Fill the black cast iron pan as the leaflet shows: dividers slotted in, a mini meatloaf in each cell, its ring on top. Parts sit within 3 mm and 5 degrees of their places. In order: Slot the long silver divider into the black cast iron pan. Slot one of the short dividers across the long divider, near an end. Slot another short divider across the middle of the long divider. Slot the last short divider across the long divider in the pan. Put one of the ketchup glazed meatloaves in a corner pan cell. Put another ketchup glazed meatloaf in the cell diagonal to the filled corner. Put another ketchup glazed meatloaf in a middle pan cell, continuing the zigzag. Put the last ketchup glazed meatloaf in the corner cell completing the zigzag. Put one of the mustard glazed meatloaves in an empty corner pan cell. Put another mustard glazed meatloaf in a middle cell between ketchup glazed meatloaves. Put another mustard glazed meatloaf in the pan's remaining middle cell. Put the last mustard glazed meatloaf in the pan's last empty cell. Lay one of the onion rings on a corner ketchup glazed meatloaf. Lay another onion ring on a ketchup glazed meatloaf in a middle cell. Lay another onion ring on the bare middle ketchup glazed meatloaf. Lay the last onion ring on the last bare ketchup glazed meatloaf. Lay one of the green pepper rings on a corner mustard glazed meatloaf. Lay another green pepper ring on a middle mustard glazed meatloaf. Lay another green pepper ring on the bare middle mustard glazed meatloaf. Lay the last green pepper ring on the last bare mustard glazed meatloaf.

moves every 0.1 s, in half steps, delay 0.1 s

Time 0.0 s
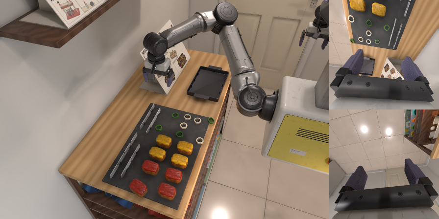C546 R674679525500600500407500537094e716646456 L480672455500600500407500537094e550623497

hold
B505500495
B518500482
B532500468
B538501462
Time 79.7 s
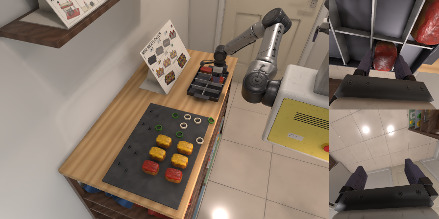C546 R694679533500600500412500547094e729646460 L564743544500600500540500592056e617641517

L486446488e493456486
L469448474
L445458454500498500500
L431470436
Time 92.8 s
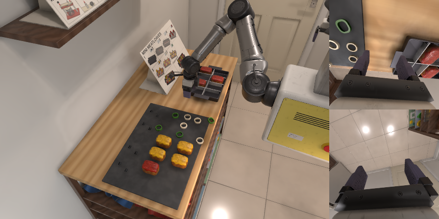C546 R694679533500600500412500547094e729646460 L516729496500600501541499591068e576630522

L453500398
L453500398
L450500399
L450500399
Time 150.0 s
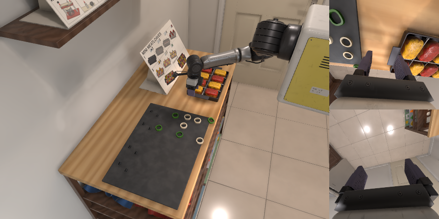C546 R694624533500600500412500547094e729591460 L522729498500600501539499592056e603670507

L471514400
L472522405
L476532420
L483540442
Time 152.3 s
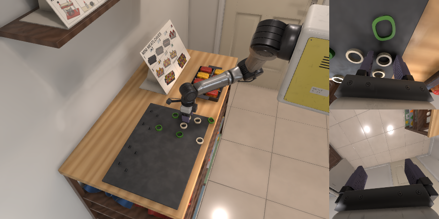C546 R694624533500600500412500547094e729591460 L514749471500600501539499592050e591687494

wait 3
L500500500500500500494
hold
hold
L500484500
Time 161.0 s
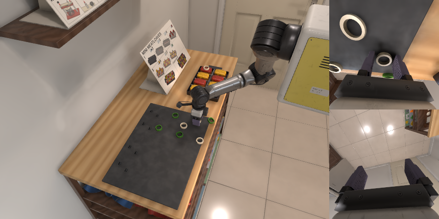C546 R694624533500600500412500547094e729591460 L527749464500600500539500592042e603688488

hold
hold
L500500500500500500497
L500500500500500500497
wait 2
L500486500e498494510
L500468502
L502450509502500500500
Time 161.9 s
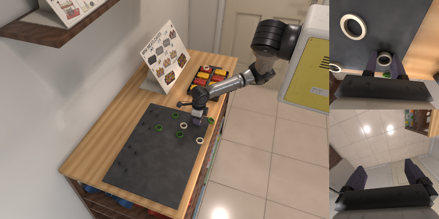C546 R694624533500600500412500547094e729591460 L527748464500600500539500592034e603688489

L506442516
L517444533
L525452551
L534464572
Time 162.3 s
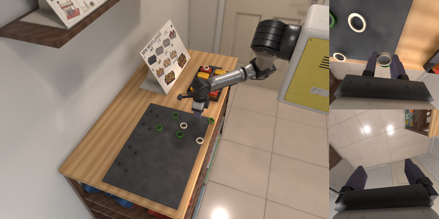C546 R694624533500600500412500547094e729591460 L528736468500600501539499592034e606683493

L539474586
L545484593
L547492596
L546494598
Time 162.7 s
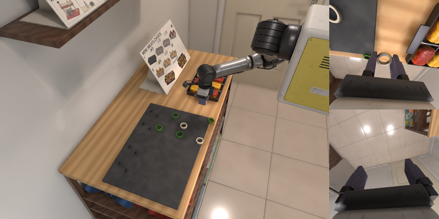C546 R694624533500600500412500547094e729591460 L536730485500600501539499592034e616672500

L544494597
L544494597
L547494596e529450515
L547494596
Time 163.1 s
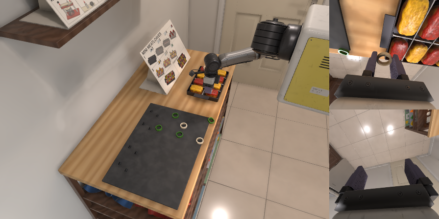C546 R694624533500600500412500547094e729591460 L546729506500600501539499592034e625661503

L546496598
L544498597
L545500595
L542506589
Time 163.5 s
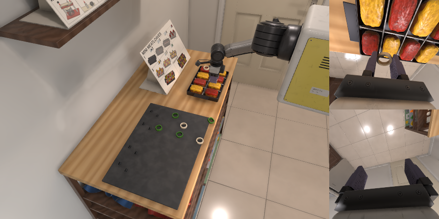C546 R694624533500600500412500547094e729591460 L556728526500600501539499592034e630653505

L538512579
L526522554
L514528528
L504524509
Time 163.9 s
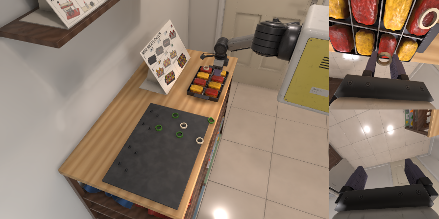C546 R694624533500600500412500547094e729591460 L564730543500600501539499592034e629650507

L500514502
hold
hold
hold
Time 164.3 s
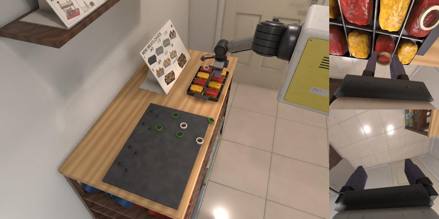C546 R694624533500600500412500547094e729591460 L565734544500600501539499592034e628652507

L500512500
L500524500
L500528500
L500522500500500500513
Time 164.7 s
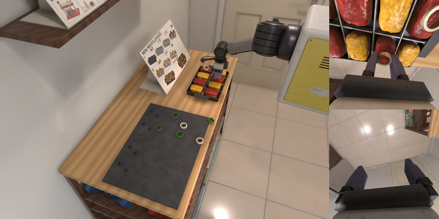C546 R694624533500600500412500547094e729591460 L564737544500600501539499592034e627654506

hold
hold
L500500500
hold
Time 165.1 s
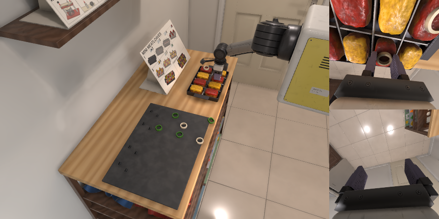C546 R694624533500600500412500547094e729591460 L564739544500600501539499592040e626655506

hold
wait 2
L500482498
L497464495498500500509
L486456480
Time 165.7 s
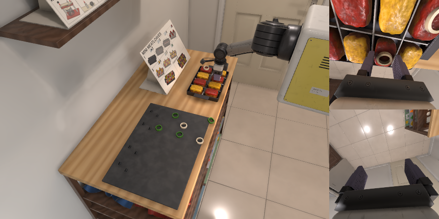C546 R694624533500600500412500547094e729591460 L564738543500600501539499592047e627655506

L471460458
L456472434e500496502
L448482419e491506502
L441490412e483518502
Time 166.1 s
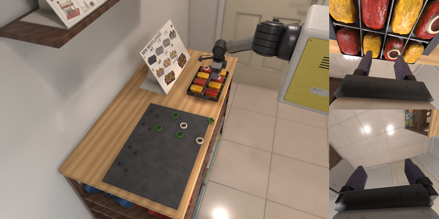C546 R694624533500600500412500547094e729591460 L559730535500600500539500592056e628652507

L442498408
L442500408
L442500410
L442500410
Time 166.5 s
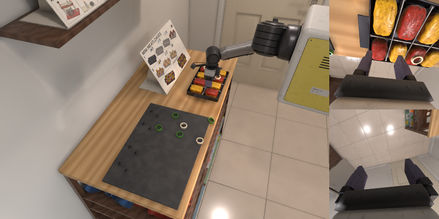C546 R694624533500600500412500547094e729591460 L547729516500600500539500592056e624657507

L442500410
L442500410
L442500410
L442500410
